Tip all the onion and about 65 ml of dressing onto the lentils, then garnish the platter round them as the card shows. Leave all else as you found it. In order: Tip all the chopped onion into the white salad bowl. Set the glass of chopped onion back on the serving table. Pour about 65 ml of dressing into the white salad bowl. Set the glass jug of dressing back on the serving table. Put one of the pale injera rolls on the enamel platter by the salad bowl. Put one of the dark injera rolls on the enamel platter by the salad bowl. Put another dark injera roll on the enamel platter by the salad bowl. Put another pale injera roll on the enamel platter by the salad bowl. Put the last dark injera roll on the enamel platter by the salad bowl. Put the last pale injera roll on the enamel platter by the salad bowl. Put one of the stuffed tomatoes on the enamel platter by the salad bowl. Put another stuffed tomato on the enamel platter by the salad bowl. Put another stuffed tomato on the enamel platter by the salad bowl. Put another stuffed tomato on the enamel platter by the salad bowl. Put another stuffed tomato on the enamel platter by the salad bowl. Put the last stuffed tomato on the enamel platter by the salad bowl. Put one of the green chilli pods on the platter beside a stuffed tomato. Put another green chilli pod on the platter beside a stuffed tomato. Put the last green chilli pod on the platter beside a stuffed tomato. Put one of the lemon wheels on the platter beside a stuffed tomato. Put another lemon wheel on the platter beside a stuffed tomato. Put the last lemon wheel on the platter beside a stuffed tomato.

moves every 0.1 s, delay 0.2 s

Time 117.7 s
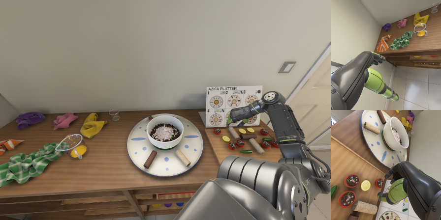C537 R606618359510596524401509505029t515516624i515577625m507543574r490540566l479539559e605591284 L370536205500600499565499424096t515512623i521394624m504394625r487393622l472396602e409532131 E460537

R544520481502496498500
R543520480502496498500
R542520481502496498500
R540520482502497498500
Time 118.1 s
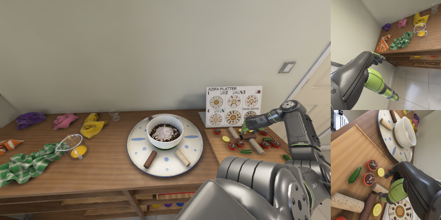C537 R623625352510596528401510500029t515516624i515577625m507543574r490540566l479539559e607589281 L370536205500600499565500424096t515512623i521394624m504394625r487393622l472396602e409532131 E460537

R529518487502498498500
R516518493
R505512498500499499500
R500504500
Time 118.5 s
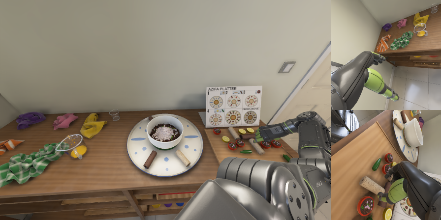C537 R639635346510595531401512496029t515516624i515577625m507543574r490540566l479539559e608586283 L370536205500600499565499424096t515512623i521394624m504394625r487393622l472396602e409532131 E460537

hold
R499499500
hold
R497505501
R495513501
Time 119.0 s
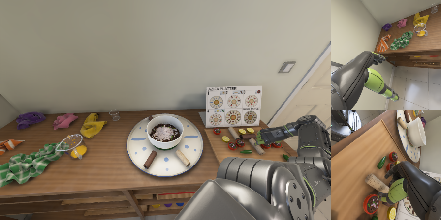C537 R639636345510595531401512496029t515516624i515577625m507543574r490540566l479539559e608586283 L370536205500600499565499424096t515512623i521394624m504394625r487393622l472396602e409532131 E460537

R495518500
R497518500500499499500
R498512500
R499504500
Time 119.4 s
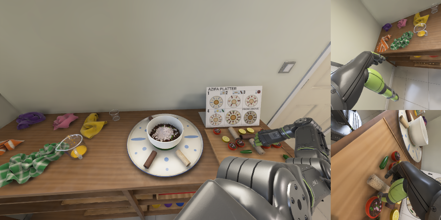C537 R638643346510594531401512495029t515516624i515577625m507543574r490540566l479539559e606589284 L370536205500600499565499424096t515512623i521394624m504394625r487393622l472396602e409532131 E460537

hold
hold
hold
hold
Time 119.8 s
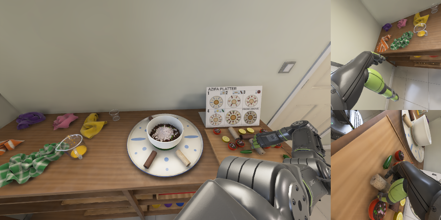C537 R638645346511594531401513495029t515516624i515577625m507543574r490540566l479539559e606589284 L370536205500600499565499424096t515512623i521394624m504394625r487393622l472396602e409532131 E460537

hold
R498499500
hold
R498499500
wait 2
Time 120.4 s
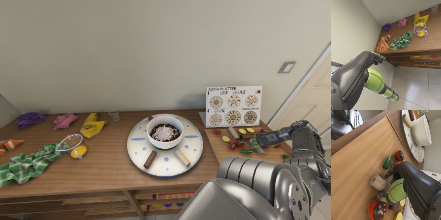C537 R637645346511594531401513495029t515516624i515577625m507543574r490540566l479539559e606589283 L370536205500600499565499424096t515512623i521394624m504394625r487393622l472396602e409532131 E460537

R499500501t500505500i500495500
R499501501
R499500500500501500500t500505500i500495500
Rt500505500i500495500
R499499500t500504500i500495500
Rt500504500i500495500
